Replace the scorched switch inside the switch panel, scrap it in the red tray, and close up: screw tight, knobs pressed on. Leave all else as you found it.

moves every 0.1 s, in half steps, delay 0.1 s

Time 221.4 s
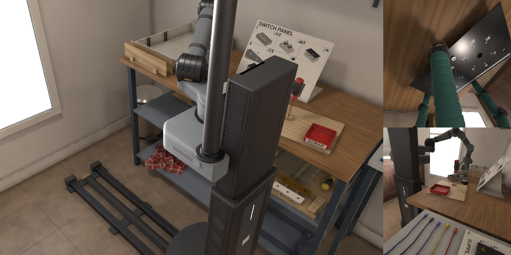C537 R526717631483598493540500408128e527610590

R502492501493500514500
R505488504495500513500
R509472505497500508500
R514454507
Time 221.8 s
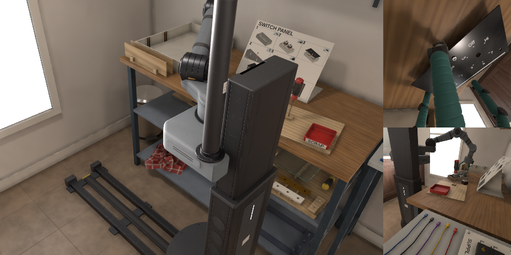C537 R527714632475596489540500408128e531612592

R514440507
R515434505
R513432500
R513434492500498500460
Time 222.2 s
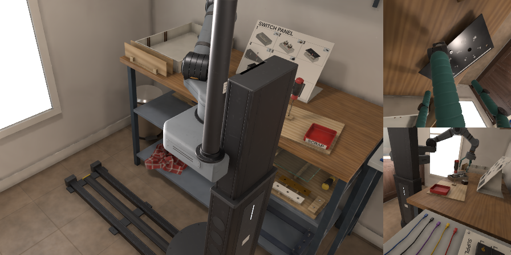C537 R530701633475596489540500408128e534606590

R529452470501494496460
R548474447502492494460
R564492431503490492460e509466450
R574500422505488491460
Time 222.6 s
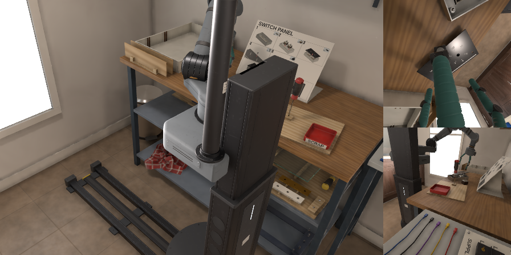C537 R539692625479597491544501410112e535597583

R577504419506488489460
R577504417505488487460
R579504417505486487460
R577504419504486489464
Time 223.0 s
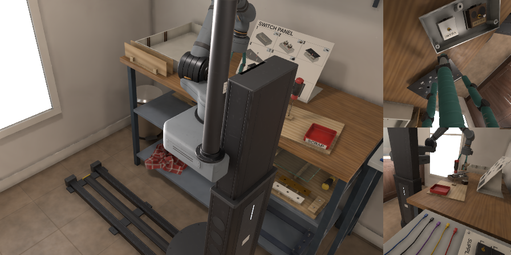C537 R556693607487599495552502415076e538590570

R577504419504488489500
R579504417504488489500
R579504417504488489500
R573504424504488489500
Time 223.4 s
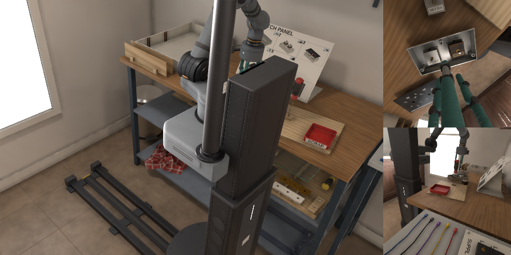C537 R575693587496600499562502421045e543584556

R545504454501492492500
R516502484
hold
hold
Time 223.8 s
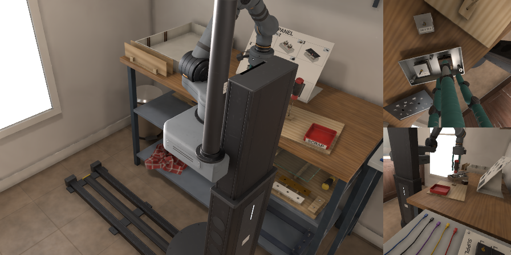C537 R581694581500600500564500424045e545583553

hold
hold
R499516502500500500488
R499532502
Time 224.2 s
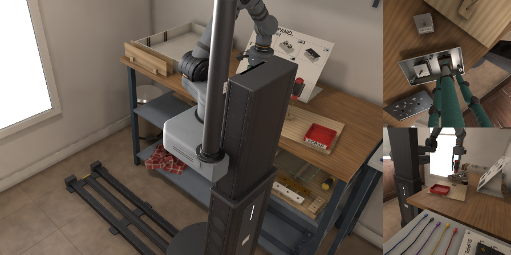C537 R581694581500600500564500424045e545583554

R500538500
R501536498
R501532498
R500528500
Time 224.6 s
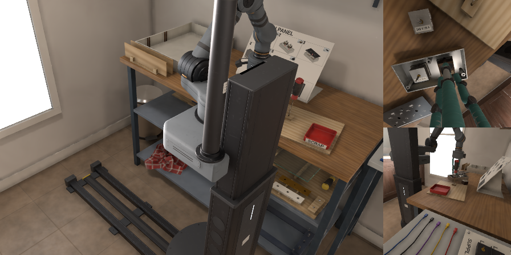C537 R581703581500600500564500424033e548586556

R498518499
hold
R500500500
R500500500500500500467
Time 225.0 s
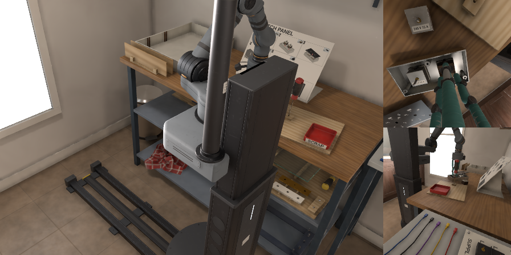C537 R580706581500600500564500424033e550588557

hold
hold
hold
hold
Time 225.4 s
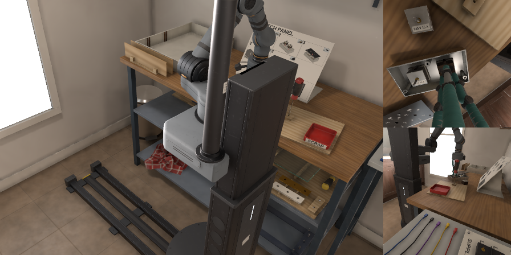C537 R580706581500600500564500423016e550588557

hold
hold
hold
hold
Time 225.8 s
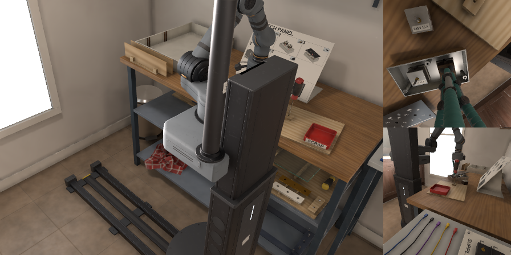C537 R580706581500600500564500424004e550588557

hold
R500474500
R502446501
R504432495
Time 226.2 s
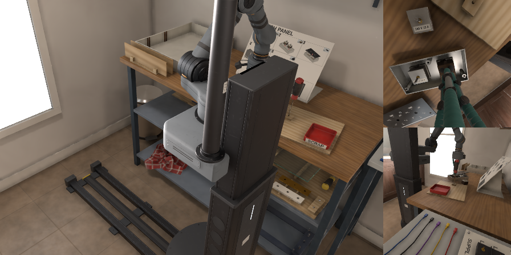C537 R581700581500600500565500424004e547585555

R510430484
R522436465
R535446447
R549466426
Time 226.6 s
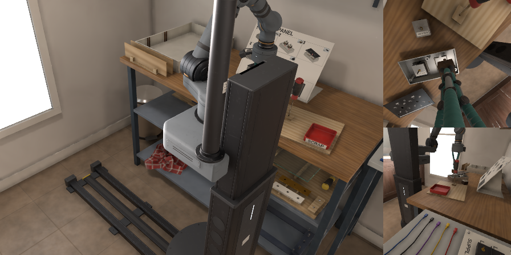C537 R585686574500600500564500424004e544579548

R557482414
R561492409498502499500
R563494410498502499500
R567496415498502499500
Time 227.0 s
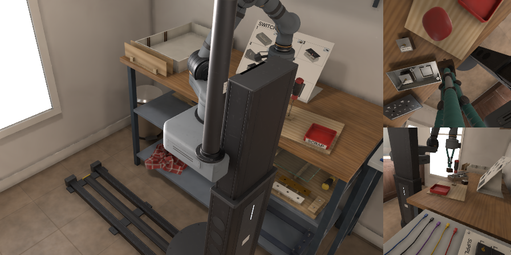C537 R598683554500600501564501423004e551578541

R575500424
R585504436498502499500
R593506445
R597508451
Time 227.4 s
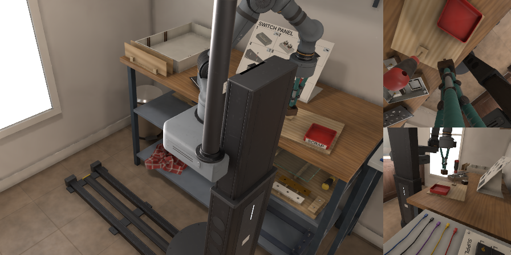C537 R614683541499600500563500422004e562580538

R598512455501502498500
R595516459
R589524463
R571538472
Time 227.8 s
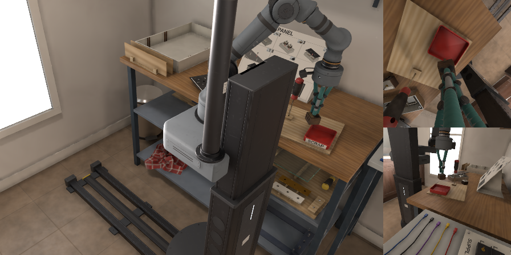C537 R637687531499600500562501422004e586588532

R553546480
R529532491
R509510499
hold
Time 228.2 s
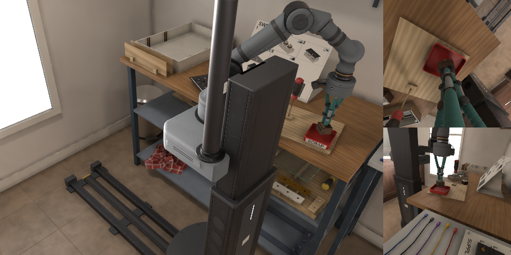C537 R645694528499600500562501422004e594593530

R497498501
hold
hold
R499520502
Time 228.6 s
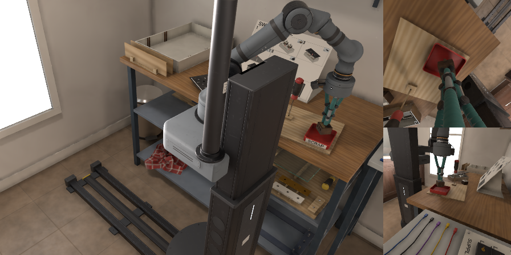C537 R645694528500600500562500422004e593593530

R500540500e508524501
R500542500
R500532500
R500516500
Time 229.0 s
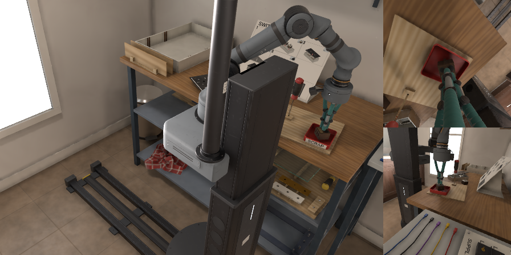C537 R645702528500600500562500422004e595598530

R500506500500500500514
R500500500
hold
hold
hold
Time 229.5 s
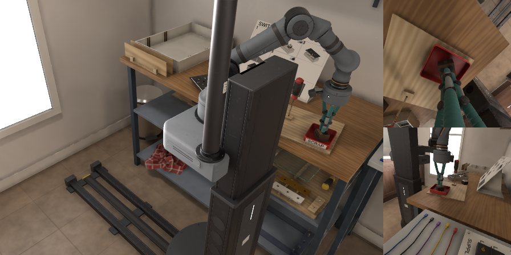C537 R645703528500600500562500422004e595598530

hold
hold
hold
hold
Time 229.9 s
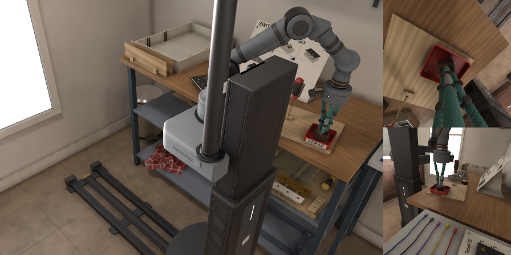C537 R645703528500600500562500422018e595598530

hold
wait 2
R497460501500500500525
R490424505
R461436520
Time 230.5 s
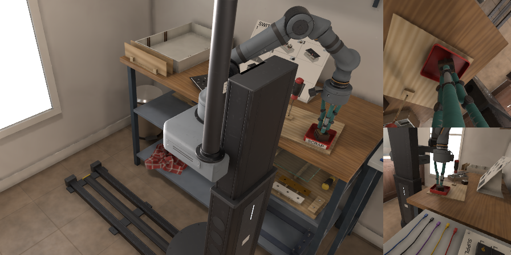C537 R645700528500600500562500422021e594596530

R430468537
R408488551
R396498557
R394502556499502502500
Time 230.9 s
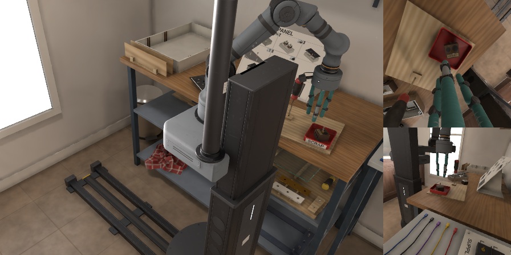C537 R631690535500600500562500422045e580588534

R396500555
R405500560
R420502567
R448504577
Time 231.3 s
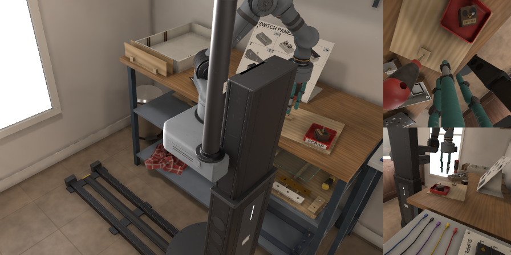C537 R606691550501600500562500421045e559582541

R478506590
R507508602
R526508608
R535508614
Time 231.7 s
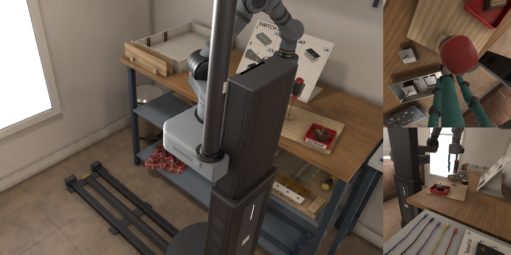C537 R602692567500600499562499421045e559584549

R537510612
R533520590
R523530561
R513520530504502499500
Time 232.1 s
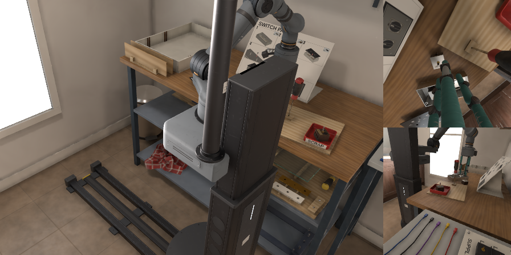C537 R610695591499600498562499421045e569595564

R504506508
hold
hold
hold
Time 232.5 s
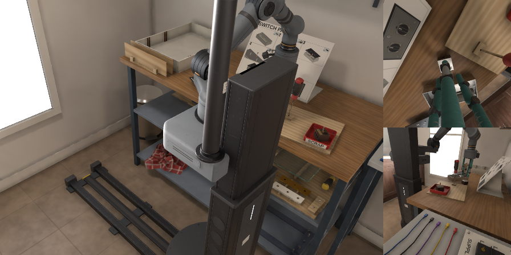C537 R611697594499600500561500421045e569595564

R502500501
R502500501
hold
R502500501
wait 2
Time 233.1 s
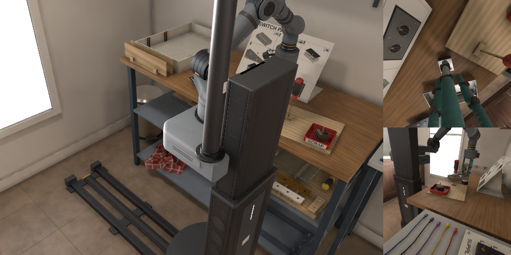C537 R611697594500600500561500421045e569595564

hold
R500520500500498500488
R500538500
R500544500
R500538500
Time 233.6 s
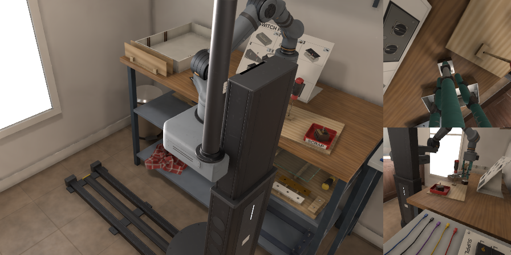C537 R611702594499600500561500421035e571597565

R500522500
hold
R500500500
R498500499501500498467
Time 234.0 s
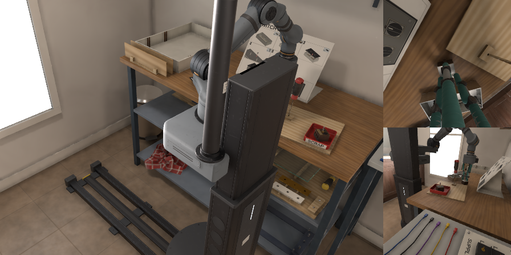C537 R611707594499600500562500421033e572600566

hold
hold
R502500501
hold
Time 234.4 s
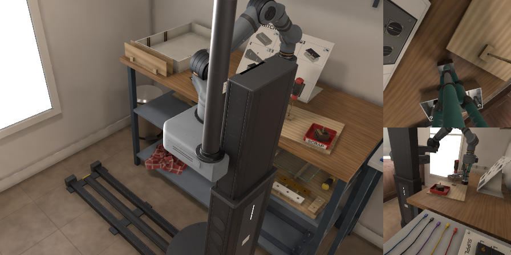C537 R611707594500600500562500421013e571600566

hold
hold
hold
hold
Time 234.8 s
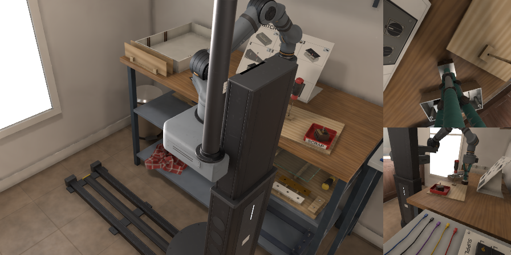C537 R611707594500600500562500421004e571600566

hold
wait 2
R498500499
hold
hold
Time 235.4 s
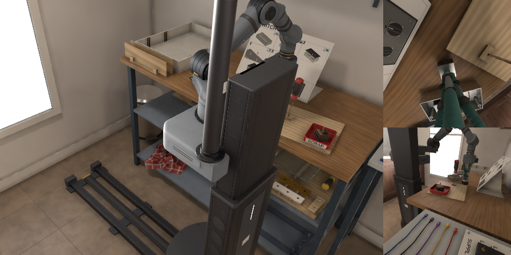C537 R611707594500600500562500421004e571600566

hold
R498478499
R492454497
R476440490
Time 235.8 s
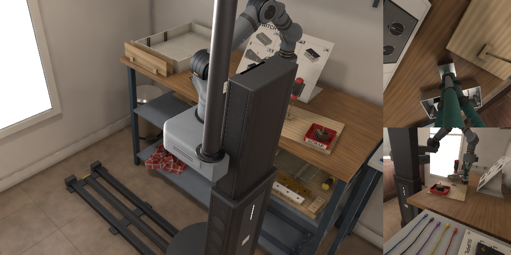C537 R611703594500600500562500421004e571599566

R459436484
R445440477497498501500
R436450472
R426468470499498502500
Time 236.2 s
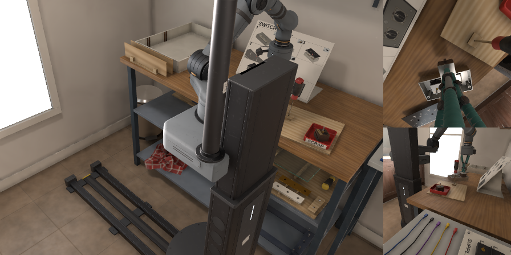C537 R601690590501600500562500422004e561589560

R419484466499496502500
R423500467497496501500
R431514472
R457532483497498501500
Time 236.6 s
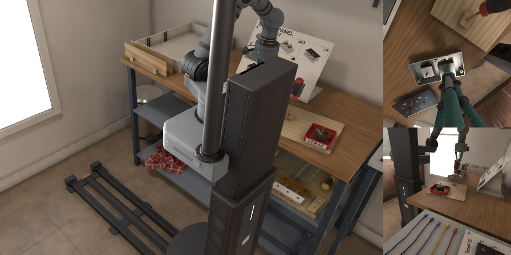C537 R584688583501600501564500423004e546582553

R484542492
R498528499
R500508500
hold
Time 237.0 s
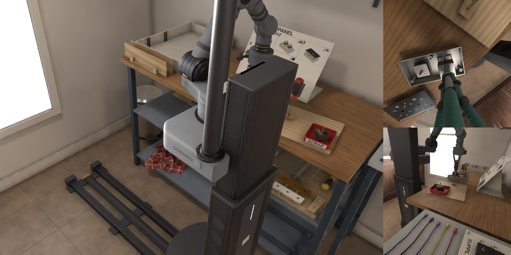C537 R581694581500600499564500424004e545583554

hold
R497512501498498495500
R497526503494498492500
R495530502495496490500
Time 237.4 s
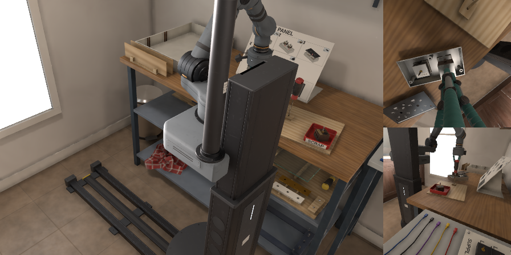C537 R580697581503600498565496424004e544584555

R495528502495496490500
R497524501496498492500
R498520499
R495510502
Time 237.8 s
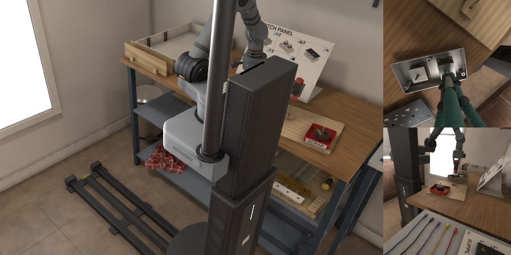C537 R579702581509600495566491426004e543586558

R492504504502500501500
R496502501504500506500
R498504499507500511500
R501506498508500513500
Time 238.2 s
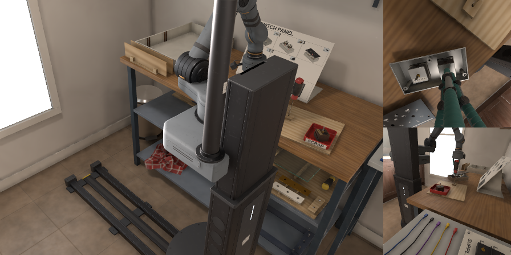C537 R579703582507600497566493426004e544587558

R503506497507500511500
R503508497506500508500
R503512497502500505500
R501508496501502503500
